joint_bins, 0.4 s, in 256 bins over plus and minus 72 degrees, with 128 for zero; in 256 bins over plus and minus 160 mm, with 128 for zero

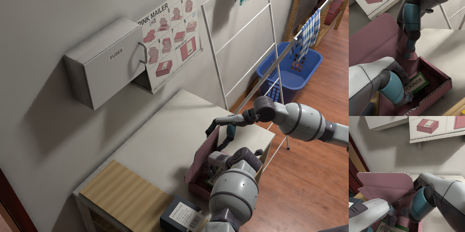R joints 30 25 -24 107 42 -58 41, 677 -42 915, 0 64 -77, 100 3 2, 20, tips 21 36 152, 31 76 154, 6 77 154. L joints 69 38 -88 112 21 -71 78, 612 28 840, 2 -1 -100, -99 11 -2, 28, tips 21 -34 153, 29 -82 154, 6 -82 154. Torso joints 542. Base. Camera 249 826 2094, 41 -55 -73, -80 -60 0

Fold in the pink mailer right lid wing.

129 132 127 130 125 123 128 84 128 124 129 128 130 129 128 130 129 128 128 128 128 128 128 128 62 128 128 128 128 128 128 128 128 128 128 128 128 128
